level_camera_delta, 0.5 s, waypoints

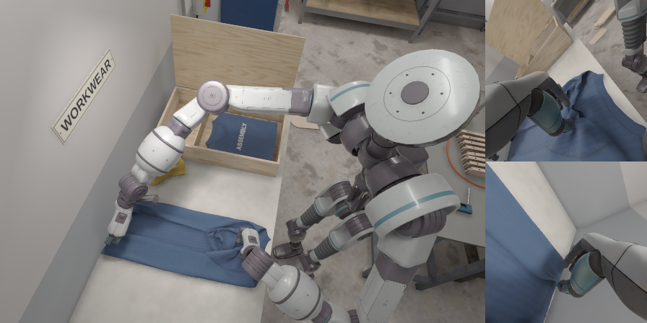R -439 1218 429, -42 90 8, -19 0 -98, 32, tips 21 32 154, 30 85 155, 6 84 155. L 78 1223 373, -28 96 1, -4 0 -100, 33, tips 21 -32 154, 30 -84 155, 6 -85 154. Base. Camera 2146, 5 84 54, 100 -6 0

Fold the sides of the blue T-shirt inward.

R534464536501500500505t500497500i500503500m500502500 L515495504503493492502t500500500i500498500m500499500 B500500500
